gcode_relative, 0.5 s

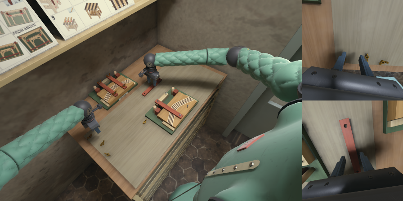R 832 -275 64, 0 0 -100, 99 15 0, 44. L 762 224 90, 0 0 -100, -100 1 0, 40. Base. Camera 199 224 914, 48 -36 -80, -66 -75 -5

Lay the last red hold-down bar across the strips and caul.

T1 G91 G1 X-0.1 Y1.0 Z0.4
T2 G91 G1 X23.7 Y53.7 Z-25.8 A0.2 B0.2 C10.3 S39.9
